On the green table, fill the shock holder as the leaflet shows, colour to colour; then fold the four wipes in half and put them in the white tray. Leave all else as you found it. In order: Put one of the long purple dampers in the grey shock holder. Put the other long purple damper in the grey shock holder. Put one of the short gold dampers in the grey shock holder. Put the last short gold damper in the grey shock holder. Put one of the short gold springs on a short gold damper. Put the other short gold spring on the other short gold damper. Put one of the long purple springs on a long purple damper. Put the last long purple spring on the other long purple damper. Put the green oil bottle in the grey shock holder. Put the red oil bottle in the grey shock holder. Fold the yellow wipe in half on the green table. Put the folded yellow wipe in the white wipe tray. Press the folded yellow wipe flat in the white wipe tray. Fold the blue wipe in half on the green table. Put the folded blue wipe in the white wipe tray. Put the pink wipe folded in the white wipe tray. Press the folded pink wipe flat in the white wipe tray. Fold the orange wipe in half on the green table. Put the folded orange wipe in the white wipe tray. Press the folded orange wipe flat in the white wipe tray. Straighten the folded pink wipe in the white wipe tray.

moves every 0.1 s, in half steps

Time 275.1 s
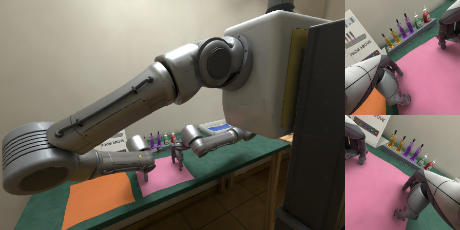C515 R499614437492600497461500592038t512513634i516588635m506548580r489543571e595574448 L459615421508600504539500408038t512487634i516412635m507453580r489457571e438531318

hold
hold
Li500505500
Ri500495500
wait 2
Rt500503500
hold
Ri501500500 Lt500497500i501505500
Lt501486499i502516498m500500497r500499497
Lt501475496i503527495r500500497
Lt502472494i504530493m500500496r500500497
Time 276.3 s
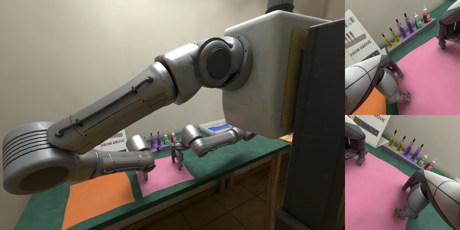C515 R499614437492600497461500592036t513516634i516588635m506548580r489543571e595574448 L459615420508600503539500408025t514480634i517425634m507453578r489456569e438531318

Rt500499500 Lt502472493i503523493m500500497r500500497
Rt500509499i501488499m500499499r500501499 Lt501482495i502514496m500500497r500500497
Rt501521497i502477497m500500496r500500497 Lt500489497i501509498m500500497r500500497
Rt502528494i503470494 Lt500488497i501510497m500500497r500499497
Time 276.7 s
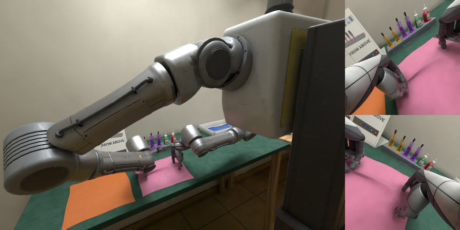C515 R498615438492600497461500592026t514522633i516582635m506547579r489544570e595574448 L459615421508600503539499408000t517459630i520443630m507453574r489456566e438532318

Rt502525494i504472493m500500497r500500497 Lt500487496i501511496m500500497r500499497
Rt501519495i503481494m500500497r500500497 Lt500487496i501511496m500500497r500499497
Rt500512497i501489497m500500497r500500497 Lt500487495m500500497r500499497
Rt500511497i501490497m500500497r500500497 Lt500486494m500500497
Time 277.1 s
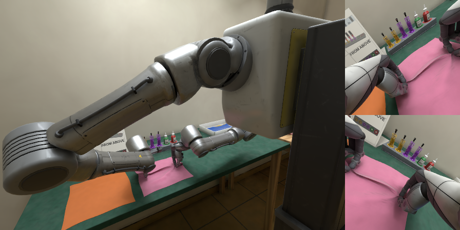C515 R499615437492600496461500592000t518543630i519559630m507547574r489543566e595574448 L459615420508600503539500408000t517459631i519444631m507453570r489455562e438531318

Rt500512496i501488496m500500497r500501497 Lt500486494i501512495m500499497r500499498
Rt500513496m500500497r500501497 Lt501485494r500499499
Rt500513495m500500497r500501497 Lt500485494i502513494
Rt500514495m500500497 Lt501484494
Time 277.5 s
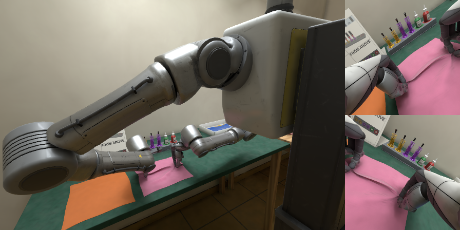C515 R499615437492600496461501592000t517542631i519558631m507547570r489544563e595574448 L459615420508600503539500408000t517459631i518444631m507452568r489454560e438531318

Rt500514494m500501498r500501498 Lt501483494i503514494
Rt500514494i502487495m500501498 Lt501483493i503515493
Rt500515494r500502499 Lt501482493i503516493
Rt500515494i502486494 Lt501482493i501518492
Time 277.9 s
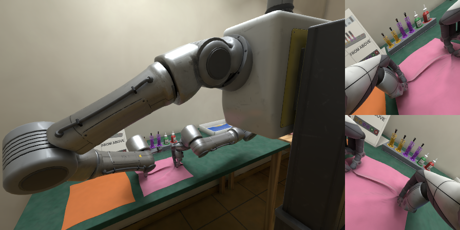C515 R499615437492600496461500592000t518543631i518558632m507548568r489546561e595574448 L459615420508600503539500408000t517458631i523443632m507452568r489454560e438531318

Rt501517493i503485493 Lt501482493
Rt501518493i503484493 Lt501481492
Rt501518493i503483493 Lt501480492i500519491
Rt501518492i501482492 Lt501480492
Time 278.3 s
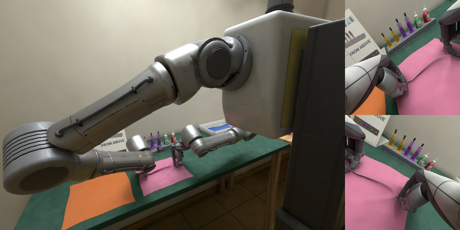C515 R499615437492600496461500592000t518544631i520558633m507548568r489547560e595574448 L459615420508600503539500408000t517459632i520443633m507452568r489454560e438531318

Rt501519492i501481491 Lt501479492
Rt501519492 Lt502479492i502520491
Rt501518493i493486494 Lt502479491
Rt501518493i495485493 Lt502478491i502521490
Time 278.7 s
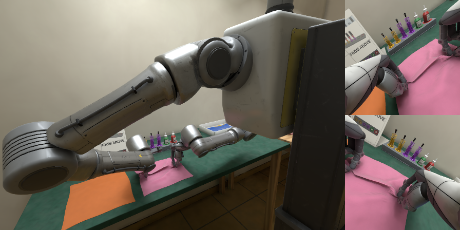C515 R499615437492600496461500592000t518546631i524556633m507548568r489547560e595574448 L459615421508600503539500408000t517459633i519444633m507452568r489454560e438531318

Rt501518492i498482491 Lt502477490
Rt502521491i504480490 Lt502477490
Rt502521491 Lt502477491i503521490
R503498500t502521491 L500502497t502477491
R503492500t502521491i504479490e496496508 L502496499t502476490
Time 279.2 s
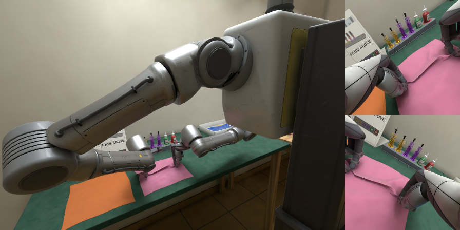C515 R499615437492600496461501592000t518545632i518557633m507548568r489547560e595574448 L459615420508600503539500408000t517460633i519444633m507452568r489454560e438531318

R503484500t502521491e496494508 L502488499t503475490
R503476500t502521491e496494505 L502480499t503475489i504521489
R504472499t502521491i504479490e495494506 L503470500500500500500t502475489
R504466499t502522490 L503464500t502475489i504522489
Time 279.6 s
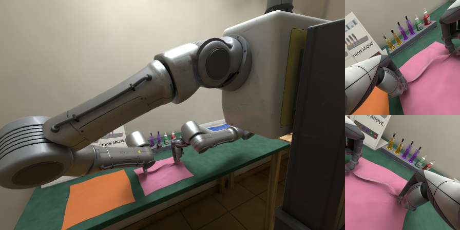C515 R499610438492600496461500592000t518545632i518557634m507548567r489547560e594573450 L459610420508600503539499408000t517459633i518444634m507452568r489454560e436528318

R503460500t502522490 L503460500t503475489
R503456500497498500500t502522490i504478489 L501458502t503475489
R501456502496498498500t502522490 L501456502497498500500t503475489
R500454507495498496500t502522490 L501454502493498498500t503474489
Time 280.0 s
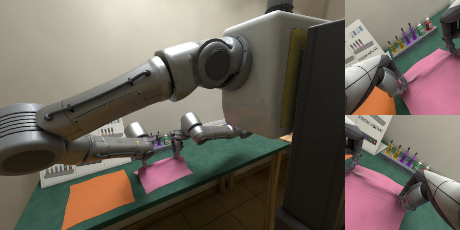C515 R499600438493600494460503592000t518545632i518557634m507548567r489547560e592571451 L459601421508600501540498408000t517460633i519445634m507452568r489454560e434522319

R499454508493498498500t502522490e482486513 L500454503492498496500t503474489e479454518
R497454510493498498500t502522490e482484513 L496454505492498496500t503474489e480452520
R498456511492498496500t502522490e483484510 L499454508492498496500t503474489e483458520
R498456514492498496500t502522490e484484512 L498456511493498498500t503474489e485466523
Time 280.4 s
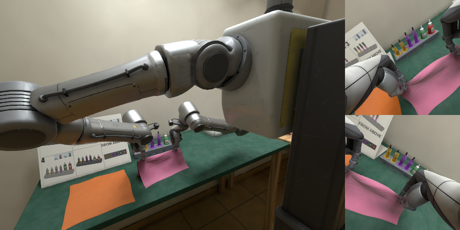C515 R498591440496599488459509591000t518545632i519557634m507548567r489547560e589568454 L458591422512599496541491409000t517459633i519444634m507452568r489454560e430513323

R497460520493498498500t502522490e484482519 L499458516493498498500t503474489
R497464527496496498500t502522490e488472534 L500462520493498498500t503474489
R498466531496496498500t502522490e490462547 L499464526494496499500t503474489
R500472530496498498500t502522490e492458550 L500470527496496498500t503474489i504523489
